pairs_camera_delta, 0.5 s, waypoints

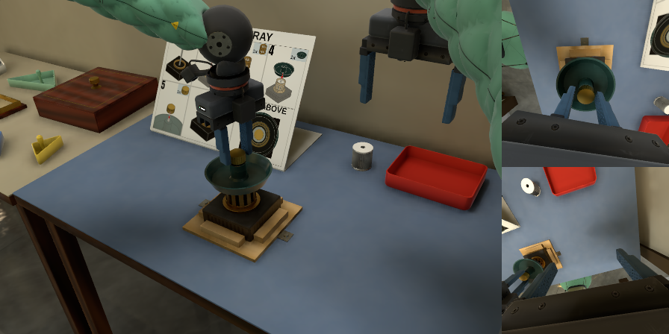R 219 -91 630, 6 83 55, 78 31 -55, 110. L -26 -26 791, 7 83 55, 76 -40 51, 38. Base. Camera 570, -7 -83 -55

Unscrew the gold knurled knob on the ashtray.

R: position x=+0 y=+0 z=+1 rotation rx=-0.1 ry=+0.0 rz=+0.0 | L: position x=+1 y=+1 z=+2 rotation rx=+4.0 ry=+51.6 rz=+34.4 | base forward=+0 left=+0 turn_left=+0.0
